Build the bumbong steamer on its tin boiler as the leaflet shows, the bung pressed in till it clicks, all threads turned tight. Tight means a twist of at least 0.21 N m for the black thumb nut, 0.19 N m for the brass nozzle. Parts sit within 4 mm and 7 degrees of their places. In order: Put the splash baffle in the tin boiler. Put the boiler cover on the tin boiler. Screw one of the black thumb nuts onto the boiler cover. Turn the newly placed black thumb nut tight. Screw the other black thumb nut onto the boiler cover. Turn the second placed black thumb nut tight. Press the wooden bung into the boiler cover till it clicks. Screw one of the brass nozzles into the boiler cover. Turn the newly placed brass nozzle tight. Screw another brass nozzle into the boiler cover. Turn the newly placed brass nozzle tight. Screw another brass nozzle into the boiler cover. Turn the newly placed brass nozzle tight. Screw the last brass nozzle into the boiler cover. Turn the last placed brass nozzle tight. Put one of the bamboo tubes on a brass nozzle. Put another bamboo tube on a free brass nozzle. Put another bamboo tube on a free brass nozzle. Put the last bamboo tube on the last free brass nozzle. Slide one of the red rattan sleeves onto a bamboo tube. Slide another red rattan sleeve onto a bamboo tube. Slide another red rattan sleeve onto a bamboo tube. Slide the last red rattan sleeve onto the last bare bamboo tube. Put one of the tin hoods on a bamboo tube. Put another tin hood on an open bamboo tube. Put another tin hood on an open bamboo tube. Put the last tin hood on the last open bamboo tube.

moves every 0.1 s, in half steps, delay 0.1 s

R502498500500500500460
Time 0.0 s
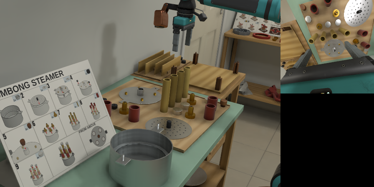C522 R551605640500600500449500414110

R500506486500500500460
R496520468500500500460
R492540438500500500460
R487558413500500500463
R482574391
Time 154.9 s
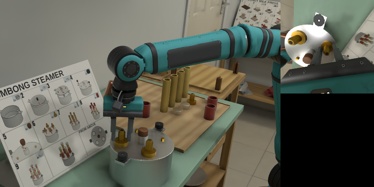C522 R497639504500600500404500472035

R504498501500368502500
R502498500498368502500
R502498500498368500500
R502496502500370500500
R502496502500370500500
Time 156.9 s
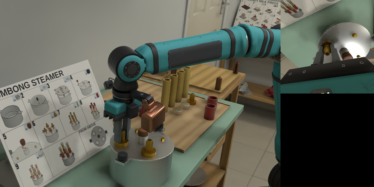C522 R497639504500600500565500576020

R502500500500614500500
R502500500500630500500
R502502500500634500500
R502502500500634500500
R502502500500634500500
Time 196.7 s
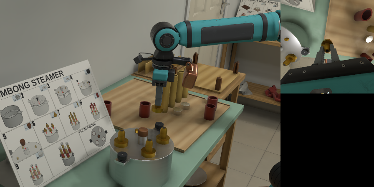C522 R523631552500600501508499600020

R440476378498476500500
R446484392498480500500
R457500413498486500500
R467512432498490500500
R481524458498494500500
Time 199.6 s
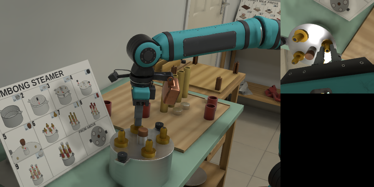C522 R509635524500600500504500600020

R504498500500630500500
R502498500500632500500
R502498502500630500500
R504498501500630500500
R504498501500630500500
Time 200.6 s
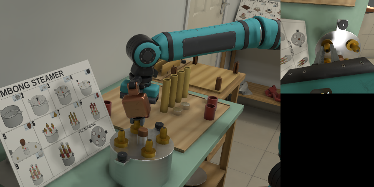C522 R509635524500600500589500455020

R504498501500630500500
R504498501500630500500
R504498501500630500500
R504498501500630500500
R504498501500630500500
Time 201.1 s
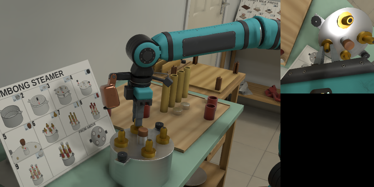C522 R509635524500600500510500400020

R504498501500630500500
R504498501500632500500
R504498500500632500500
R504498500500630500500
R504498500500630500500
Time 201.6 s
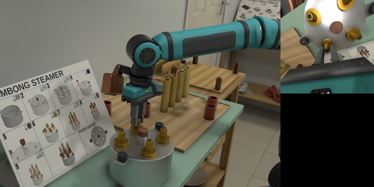C522 R509636524500600500421500439020

R504498500500630500500
R504498500500630500500
R504498500500630500500
R504498500500630500500
R504498500500630500500
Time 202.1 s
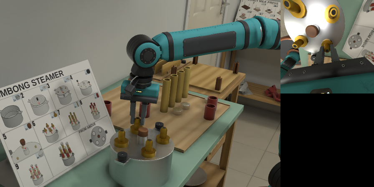C522 R509636524500600500406500534020

R504498500500616500500
R504498500500584500500
R502498500500550500500
hold
R502498500500508500500
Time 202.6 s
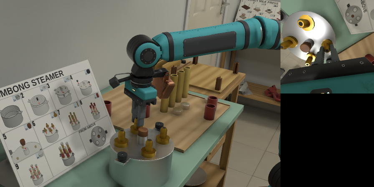C522 R509636524500600500449500586020

hold
hold
R502498500500454500515
R502500500500408500500
R502498500500374500500
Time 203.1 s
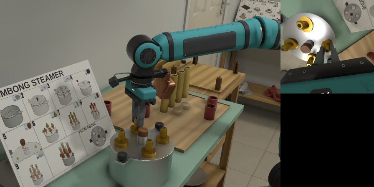C522 R509636524500600500440500580032

R502498502500368500500
R504496501500368500500
R504496501500368500500
R504496500500368500500
R502496500498368502500
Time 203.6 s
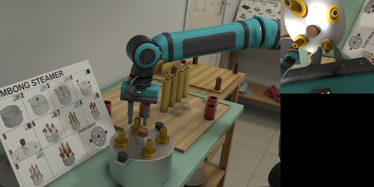C522 R509636524500600500400501491035

R502496500498368500500
R502496502498368500500
R502496502500368500500
R502498502500368502500
R504496500500368502500
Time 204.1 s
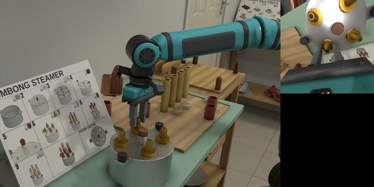C522 R509636524501600500455500410035

R504496500498368500500
R502496500498368500500
R502498502500368500500
R502498502500368500500
R504498501500368500500
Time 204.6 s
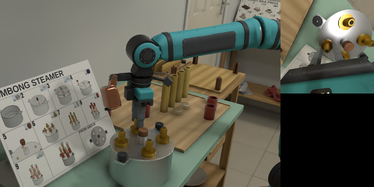C522 R509636524500600500553500415035

R502498502500368500500
R502498502500368500500
R502496500500368500500
R502496500500374498500
R502496500500398498500
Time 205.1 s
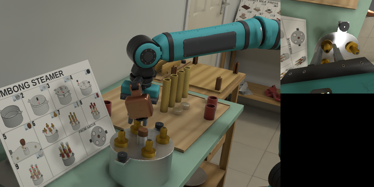C522 R509636524500600501600500501035

R502498502500436500465
R502498502500508500500
R502498502500574500500
R502496500500618500500
R502496500500632500500
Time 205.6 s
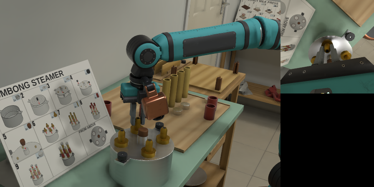C522 R509636524500600501599500511020

R502496500500634500500
R504496500500634500500
R504496500500632500500
R504496500500632502500
R502496500500632502500
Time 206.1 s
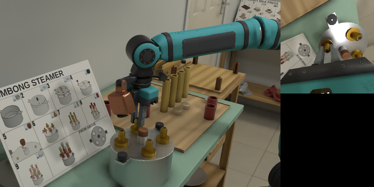C522 R509636524501600500561500420020

R502496500500632500500
R502496500500632500500
R502496500500632500500
R504496500500632500500
R504496500500632500500
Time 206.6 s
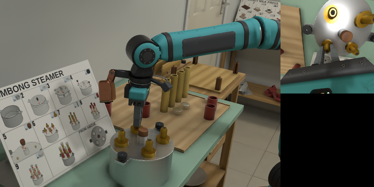C522 R509636524501600500464500407020

R502496500500632500500
R502496500500632500500
R502496500500632500500
R502496500500632500500
R502496500500632500500
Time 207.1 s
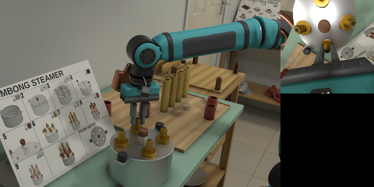C522 R509636524500600499402500482020

R502496500500632500500
R502496500500632500500
R502496500500628500500
R502496500500602500500
R502496500500570500500
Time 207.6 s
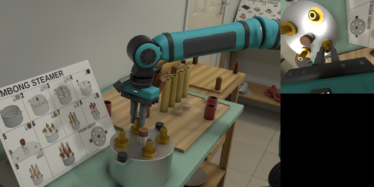C522 R509636524499600500432500573020

R502496500500536500500
hold
hold
hold
R502496500500454500515
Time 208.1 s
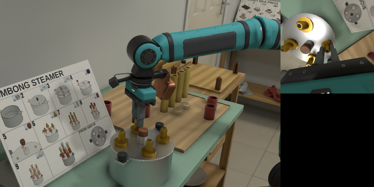C522 R509636524499600500451500587020

R502496500500408500500
R502496500500374500500
R504498501500368500500
R504498501500368500500
R504498501500368500500
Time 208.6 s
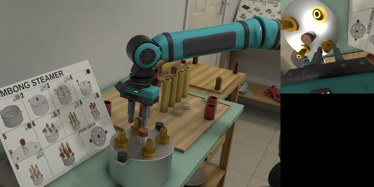C522 R509636524500600500405500531035

R502498500500368502500
R502496500500368502500
R502496500500368502500
R502496502500368500500
R502498502500368500500
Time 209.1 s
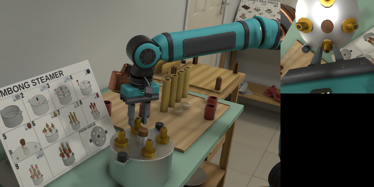C522 R509636524500600500424500435035

R504498501500368500500
R504496500498368500500
R504496500498368500500
R502496502498368500500
R502498502500368500500
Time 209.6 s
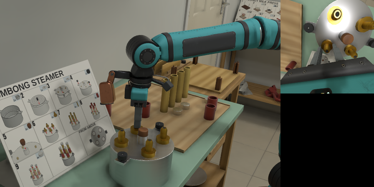C522 R509636524501600500515500401035

R502498502500368500500
R502498500500368500500
R502496500498368500500
R502496502498368500500
R502496502500368500500
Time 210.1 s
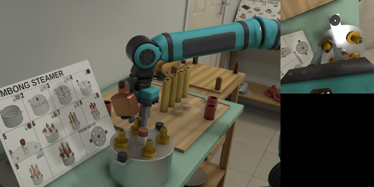C522 R509636524500600500592500461035

R502498502500374500500
R502498500500396500500
R502498500500434500465
R502496500500506500500
R504496500500572500500
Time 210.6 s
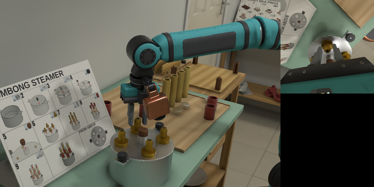C522 R509636524500600500593500537021

R504498500500618500500
R504498500500630500500
R504498501500634500500
R504498501500634500500
R504498501500634500500
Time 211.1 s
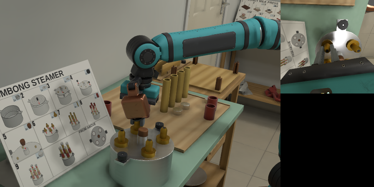C522 R509636524500600500588500453020

R504498500500632500500
R504498500500632500500
R504498500500632500500
R504498500500634500500
R504498500500634500500
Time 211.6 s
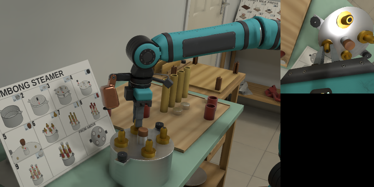C522 R509636524500600500506500400020

R504498500500632500500
R504498500500632500500
R504498500500632500500
R504498500500634500500
R504498500500632500500
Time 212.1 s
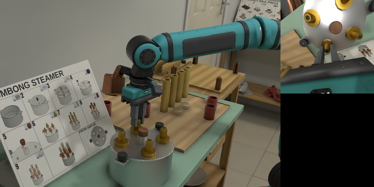C522 R509636524500600500418500442020

R504498500500632500500
R502498500500632500500
R502498500500634500500
R502498500500634500500
R502498500500628500500
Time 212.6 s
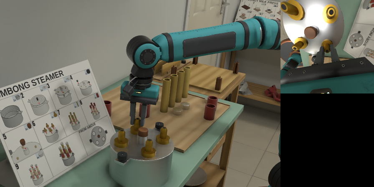C522 R509636524500600500408500540020

R502498500500604500500
R502498500500574500500
R502496500500540500500
R502496500500518500500
hold
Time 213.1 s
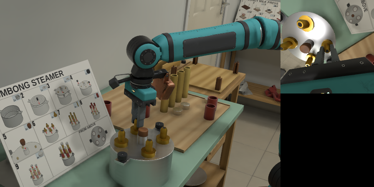C522 R509636524500600500449500586020

hold
hold
R502504500500456500515
R502510500500410500500
R504514500500374500500
